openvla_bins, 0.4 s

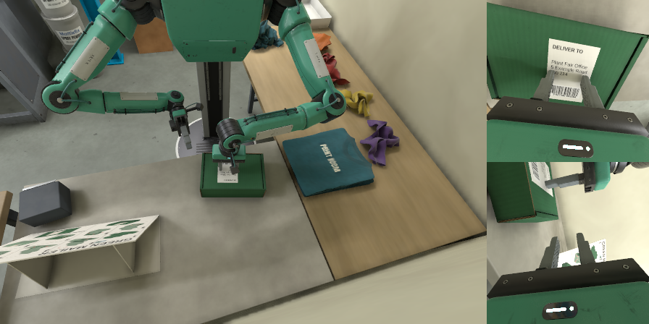R -209 -71 886, 36 85 -37, 11 -44 -89, 30. L -57 21 884, -8 51 85, -100 -2 -8, 46. Base. Camera 863, 8 -51 -85

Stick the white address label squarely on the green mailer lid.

128 128 128 128 128 128 70 127 118 141 128 128 128 106 128 128 128
